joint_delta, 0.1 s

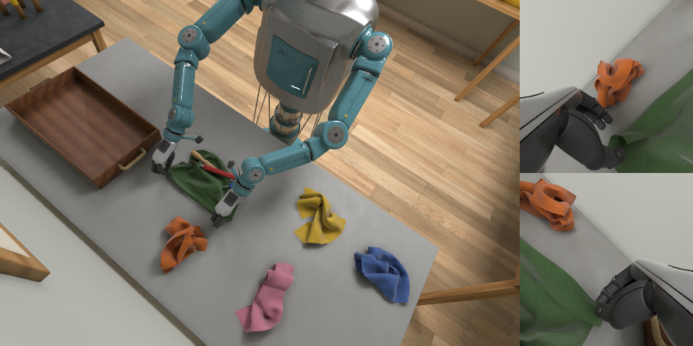R joints 71 17 -86 53 32 -42 60, 684 -146 829, 14 0 -99, 99 0 14, 0, tips 16 43 122, 21 56 124, 5 57 124. L joints 63 13 -66 50 22 -46 50, 690 140 830, 14 0 -99, -99 -1 -14, 41, tips 15 -19 124, 21 -75 125, 4 -75 125. Torso joints 324. Base. Camera 949 357 1792, -44 -20 -87, -60 79 12

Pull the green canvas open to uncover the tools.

R500500500500500500500501t500505498i500495498m500499500 L499502500507498495503501t500500500m500500500 B500500500
